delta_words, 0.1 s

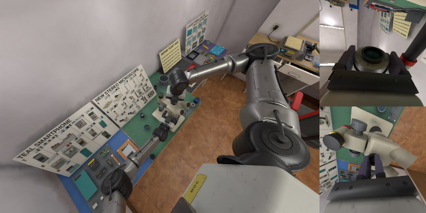R 84 543 317, 0 100 0, 98 0 -19, 14. L 91 688 296, 51 7 86, -86 0 51, 82. Base. Camera 832, 0 89 46, 100 0 0

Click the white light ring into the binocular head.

R right 1 down 7 tipaway 0 open 1 L up 8 away 1 tipaway 1 close 12 B500500500
